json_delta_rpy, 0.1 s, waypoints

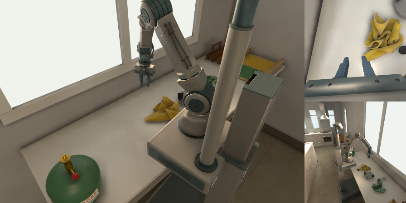R 466 -109 975, -1 4 -100, -93 -38 -1, 32. Base. Camera -226 645 1650, 51 -60 -62, -77 -64 -1

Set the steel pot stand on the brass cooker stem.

{"arm": {"position": {"x": -19.6, "y": -76.9, "z": -20.1}, "rotation": {"roll": 0.0, "pitch": -0.1, "yaw": 1.4}}, "base": {"forward": 0.1, "left": 0.0, "turn_left": 0.0}}
